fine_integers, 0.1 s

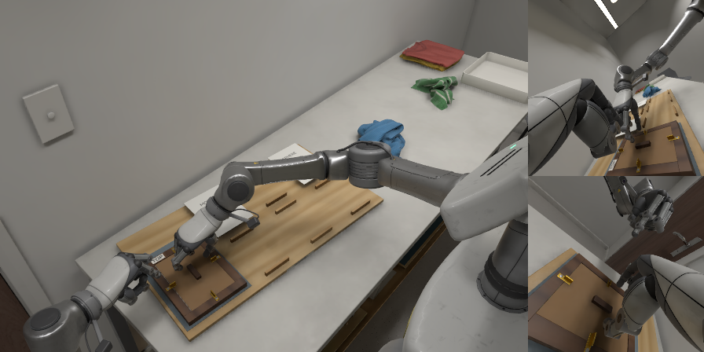R 654 99 818, 18 13 -98, 12 98 15, 41, tips 12 10 132, 16 88 129, 7 47 81, -11 44 72. L 621 216 908, 11 -68 -72, -19 70 -69, 0, tips 22 -47 87, 19 -52 135, 7 -47 80, -11 -44 71. Base. Camera 39 442 1677, 54 -53 -65, -71 -70 -2
65445,9892,81840,1945,29587,2123,4124,1213,989,13169,1641,8765,12889,666,4701,8058,-1073,4351,7177,62060,21590,90820,-3436,28696,-11621,0,2246,-4749,8678,1887,-5187,13461,659,-4699,8042,-1091,-4364,7106,0,0,0

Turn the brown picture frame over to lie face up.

65348,10345,81818,1394,29657,1765,3638,1313,1389,12669,1568,8568,12627,667,4705,8111,-1144,4352,7136,62102,22516,91765,-2353,28620,-12479,0,2287,-4821,8688,1884,-5206,13482,658,-4673,8066,-1114,-4286,7137,6,4,2
